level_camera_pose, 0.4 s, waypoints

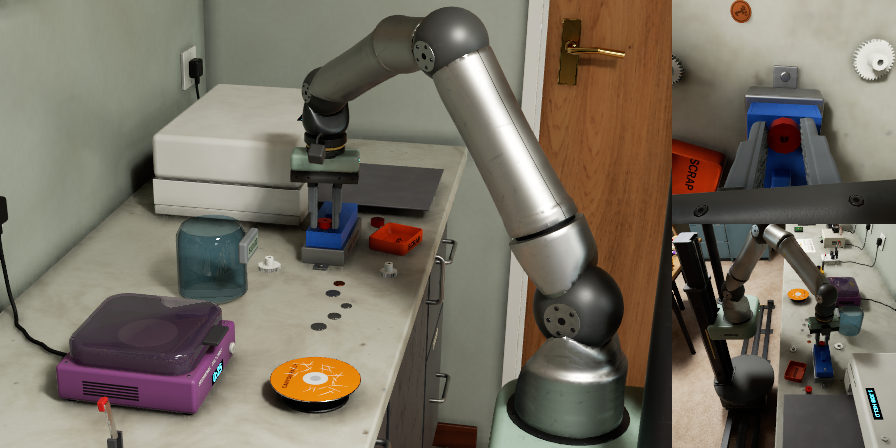R -13 677 1752, 0 100 0, -100 0 6, 25. Camera 752, 0 36 93, 100 -1 0
R497669688500600500400500506025

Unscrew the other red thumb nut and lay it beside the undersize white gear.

R497669688500600500431500428000
